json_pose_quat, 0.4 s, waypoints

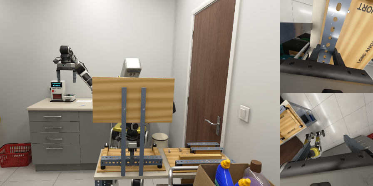R 344 -359 478, 0 0 -100, 0 -100 0, 110. L 529 169 62, 0 0 -100, -96 -28 0, 40. Base. Camera 1503 411 631, -96 -20 -17, -21 98 3
{"right": {"position": [0.344, -0.359, 0.478], "rotation": [0.000, -1.000, 0.000, 0.000], "gripper": 0.110}, "left": {"position": [0.529, 0.169, 0.062], "rotation": [0.000, -0.801, 0.598, -0.001], "gripper": 0.040}, "base": [0.000, 0.000, 0.000]}

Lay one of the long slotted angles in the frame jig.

{"right": {"position": [0.344, -0.360, 0.479]}, "left": {"position": [0.529, 0.170, 0.058], "rotation": [0.001, -0.801, 0.598, -0.002], "gripper": 0.029}}
